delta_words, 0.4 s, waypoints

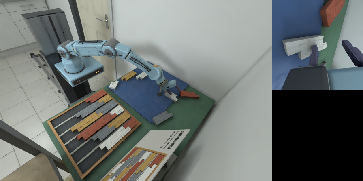R 299 657 587, 69 68 -25, 64 -73 -23, 60. Camera 700, 5 74 67, 100 -7 0

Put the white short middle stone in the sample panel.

R left 8 up 13 away 5 ccw 2 tipleft 5
